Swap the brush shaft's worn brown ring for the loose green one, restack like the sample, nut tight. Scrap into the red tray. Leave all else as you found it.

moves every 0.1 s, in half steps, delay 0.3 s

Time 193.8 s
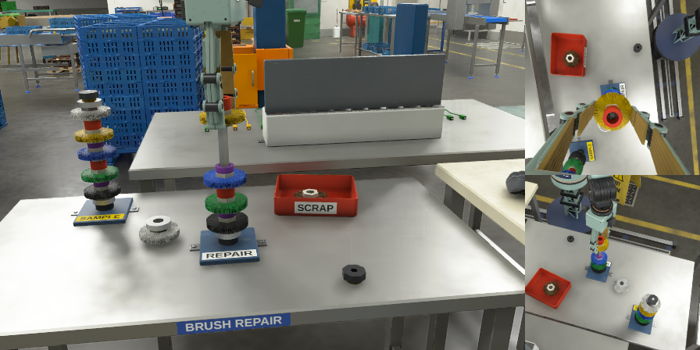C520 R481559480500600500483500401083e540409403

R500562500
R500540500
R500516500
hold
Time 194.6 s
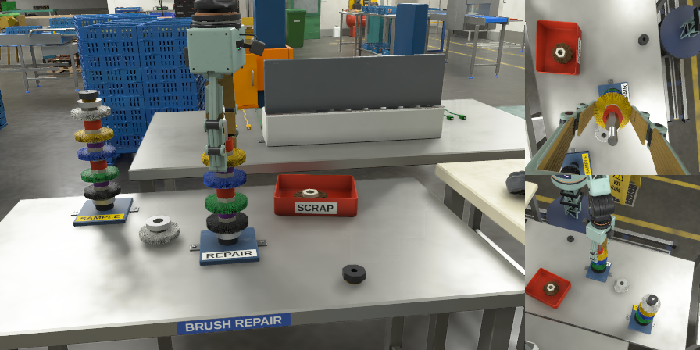C520 R481578480500600500483500401083e536417409

hold
R500500500
hold
hold
R487502502
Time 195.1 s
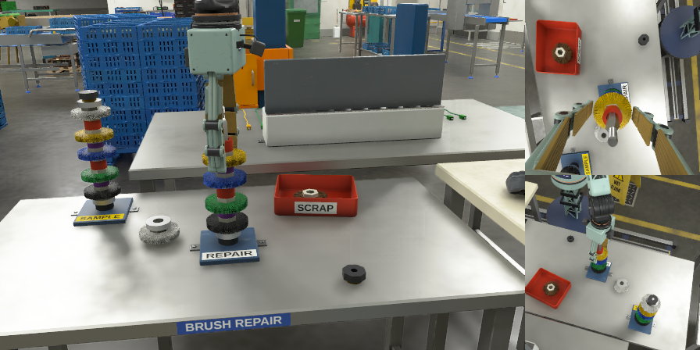C520 R481579480500600500483500401104e535418409

R468504507500502500500
R446518513500504500500
R432538519500504500500
R425556522500504500500
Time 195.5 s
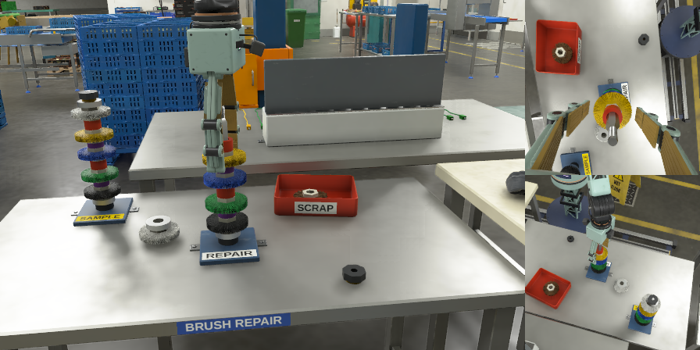C520 R480579481500600500483500401112e535418409

R427568519502506501500
R430572518
R432572519503504504500
R432572519503504504500
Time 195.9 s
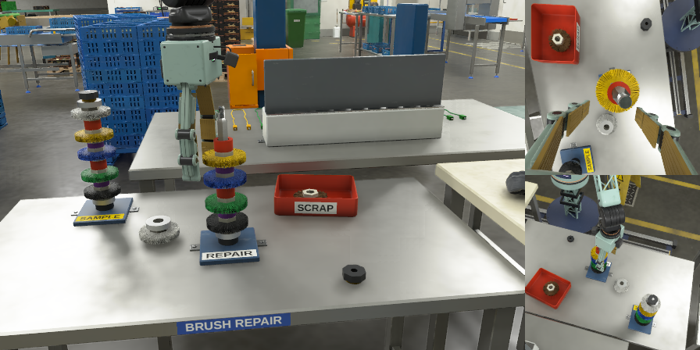C520 R467586484501600499481499402112e526430412

R435570518503504504500
R443562516503504504500
R455548514503504504500
R471528507
